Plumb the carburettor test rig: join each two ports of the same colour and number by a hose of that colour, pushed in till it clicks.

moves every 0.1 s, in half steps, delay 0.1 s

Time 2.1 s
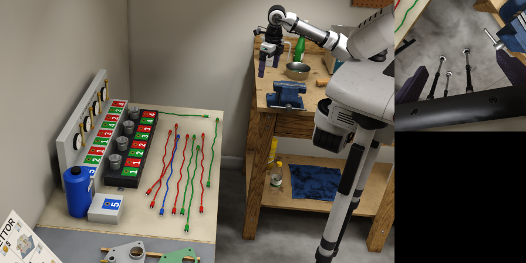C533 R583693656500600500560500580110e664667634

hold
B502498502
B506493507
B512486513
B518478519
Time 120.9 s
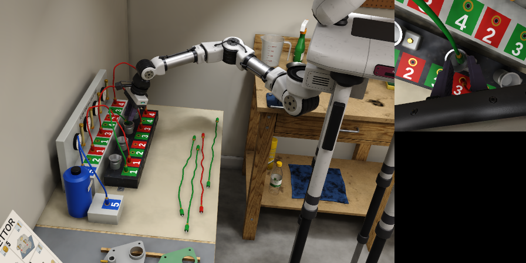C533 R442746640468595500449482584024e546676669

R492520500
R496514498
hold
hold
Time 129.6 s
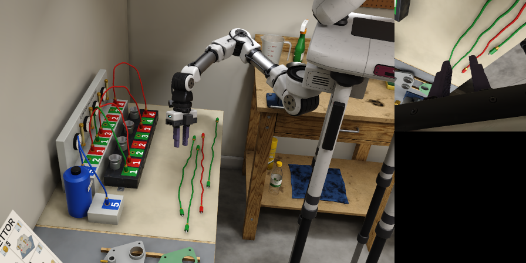C533 R500736576502593464580520557029e551668671

R538528446483530485500
R538530444483530485500
R538532444481530485500
R536532445479528485500
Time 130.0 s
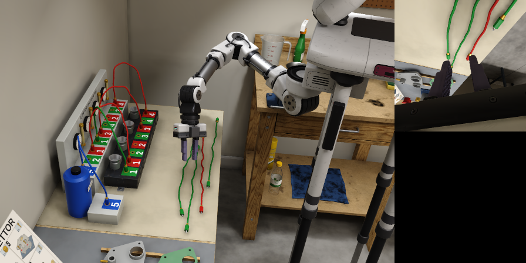C533 R508742566503589454591516538029e550671670

R534532447479528485500e490524496
R534534447477526485500e490508492
R532536447477526485500e486510489
R528538447477526485500e482520489
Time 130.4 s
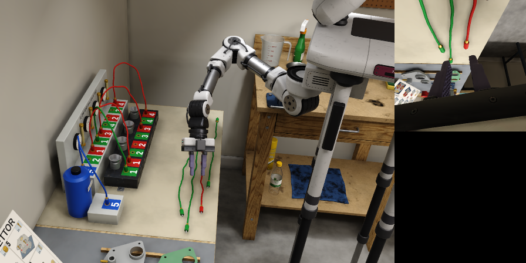C533 R515749554502580439598510516029e547675670

R520544449475522485500e477532485
R512548455477520487500e475532481
R507544464486514491500
R501536476492506496500
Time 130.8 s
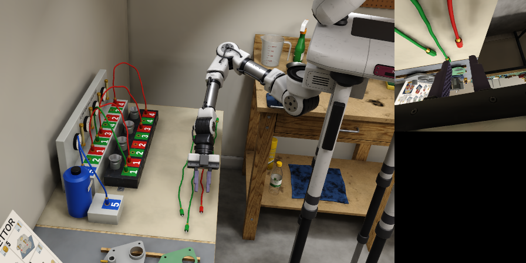C533 R519760542498568427600500498029e541682665

R500520488
R500506496500500500500
hold
hold
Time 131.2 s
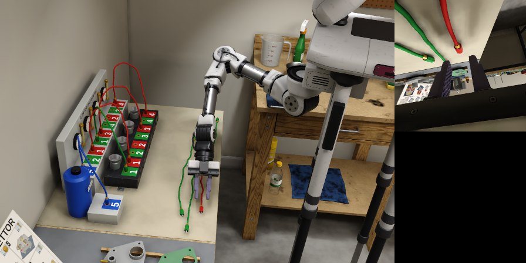C533 R519763541498567426600499497029e539684664

R500518490500500500497
R499532478
R499534476
R499526484e487528486
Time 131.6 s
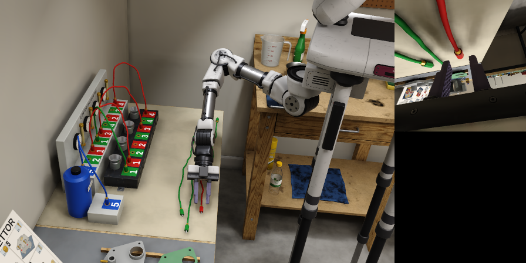C533 R519768537499567426600499497029e536687660

R500518490e498538500
R500512494e500534502
Re502518502
R500500498
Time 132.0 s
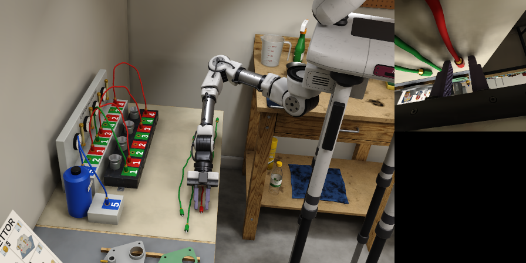C533 R519771536498567426600499497026e535693660

hold
R500500500500500500474
hold
hold
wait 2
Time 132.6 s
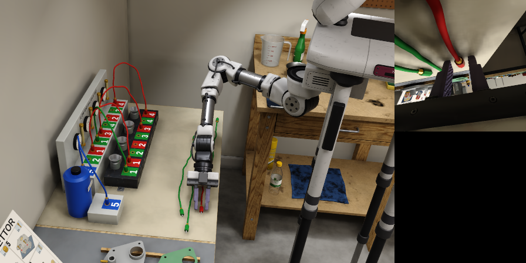C533 R519771535498567426600499497021e535693660

hold
hold
hold
R500478508504498504500
R499456516508494508500
